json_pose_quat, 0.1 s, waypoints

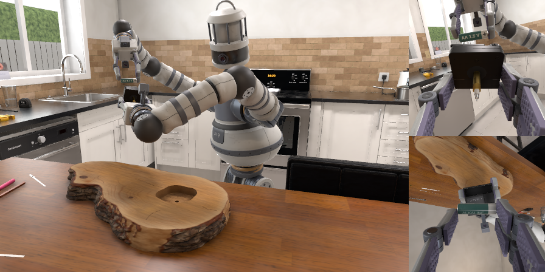R 450 54 290, 14 75 -65, -98 19 1, 48. L 462 141 211, -11 -98 13, -99 9 -14, 55. Camera 701 1054 344, -45 -86 -25, -88 47 0
{"right": {"position": [0.450, 0.054, 0.290], "rotation": [0.321, -0.575, 0.703, 0.268], "gripper": 0.048}, "left": {"position": [0.462, 0.141, 0.211], "rotation": [0.525, 0.402, -0.521, 0.540], "gripper": 0.055}}

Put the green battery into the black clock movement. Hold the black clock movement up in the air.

{"right": {"position": [0.452, 0.064, 0.280], "rotation": [0.326, -0.580, 0.695, 0.274], "gripper": 0.038}, "left": {"position": [0.460, 0.128, 0.223], "rotation": [0.590, 0.384, -0.474, 0.529], "gripper": 0.046}}
